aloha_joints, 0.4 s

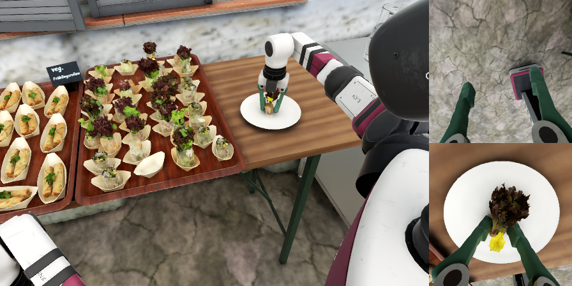R joints 33 65 37 -127 93 -139, 417 -575 28, 0 0 -100, -98 -20 0, 26. L joints 52 6 61 11 -110 13, 562 212 6, 0 0 -100, 0 -100 0, 100. Torso joints 780. Camera 160 207 636, 38 -62 -69, -86 -50 -2
[0.901, 0.104, 1.057, 0.185, -1.916, 0.219, 1.00, 0.571, 1.136, 0.638, -2.222, 1.619, -2.429, 0.26, 0.780]

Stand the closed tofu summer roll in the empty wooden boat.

[0.901, 0.105, 1.055, 0.186, -1.915, 0.218, 1.00, 0.663, 1.164, 0.649, -2.237, 1.738, -2.173, 0.22, 0.780]
